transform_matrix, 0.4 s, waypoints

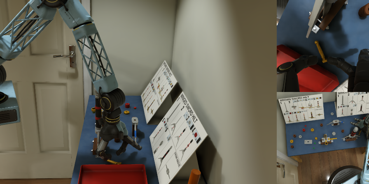R 525 -351 41, 5 2 -100, 97 22 5, 26, tips 0 -27 157, 30 119 162, 0 23 160, -30 121 161. Camera 113 -1361 791, 42 82 -37, 90 -44 4
matrix: -0.220 0.974 0.049 0.525 0.976 0.219 0.018 -0.351 0.007 0.052 -0.999 0.041; gripper: 0.026; thumb: 0.000 -0.027 0.157; index: 0.030 0.119 0.162; middle: 0.000 0.023 0.160; ring: -0.030 0.121 0.161

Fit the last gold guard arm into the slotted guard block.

matrix: -0.210 0.976 0.050 0.525 0.978 0.210 0.007 -0.350 -0.004 0.050 -0.999 0.003; gripper: 0.025; thumb: 0.000 -0.026 0.158; index: 0.030 0.125 0.157; ring: -0.030 0.126 0.157
